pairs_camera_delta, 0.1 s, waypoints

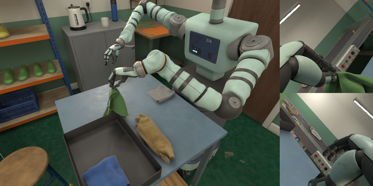R -176 -192 942, -29 94 16, -48 0 -88, 50, tips 13 8 105, 18 70 105, 4 71 105. L -106 -28 634, -51 73 46, 85 34 41, 0, tips 14 -32 105, 18 -44 106, 5 -41 104. Base. Camera 576, -1 -80 -60

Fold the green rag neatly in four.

R: position x=+0 y=-1 z=+0 rotation rx=+0.0 ry=-0.5 rz=-0.3 grip=-1 thumb thumb_x=+0 thumb_y=+1 thumb_z=+0 index index_x=+0 index_y=-1 index_z=+0 middle middle_x=+0 middle_y=-1 middle_z=+0 | L: position x=-13 y=+24 z=-32 rotation rx=-0.5 ry=-8.5 rz=-3.5 thumb thumb_x=+2 thumb_y=-28 thumb_z=-14 index index_x=-2 index_y=+20 index_z=-10 middle middle_x=-1 middle_y=+6 middle_z=-3 | base forward=+0 left=+0 turn_left=+0.0
